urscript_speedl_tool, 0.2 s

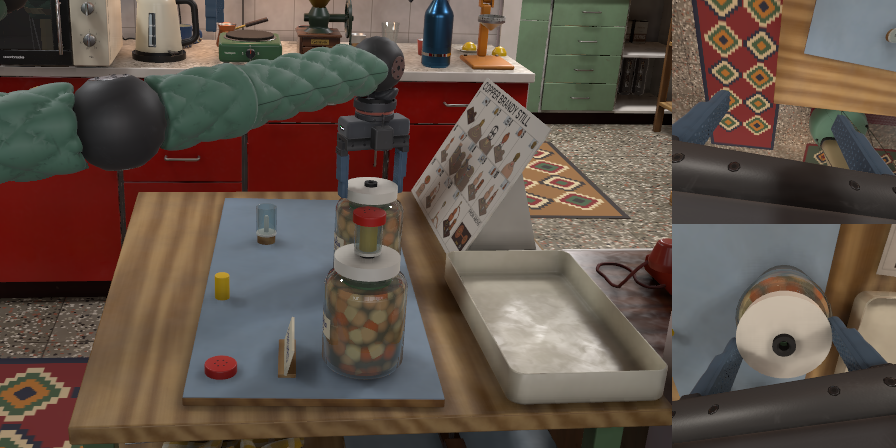R 76 486 1420, 0 100 0, 93 0 36, 90. L -237 284 1847, 0 100 0, 0 0 -100, 110. Camera 661, 1 36 93, 100 -4 0

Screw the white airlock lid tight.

speedl(in_tool([0.000, 0.002, -0.006, 0.00, 0.00, 0.02]), a=5) # right
rq_move(6) # right
speedl(in_tool([0.002, 0.000, 0.001, 0.00, 0.00, 0.00]), a=5) # left
rq_move(0) # left
